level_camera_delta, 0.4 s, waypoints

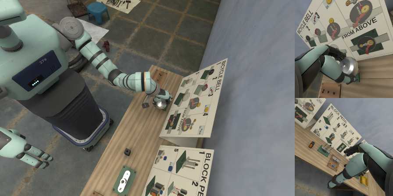R -261 405 58, 0 100 0, 84 0 -54, 81, tips 13 -10 103, 18 89 104, 3 90 105. L 114 627 314, 0 100 -1, -99 0 -16, 52, tips 13 -6 104, 18 -70 105, 3 -71 105. Base. Camera 751, 6 88 47, 100 -7 0

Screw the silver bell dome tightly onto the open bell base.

R500500500500500500500 L527503550500453499485t501485499i500510499m500504499 B500500500
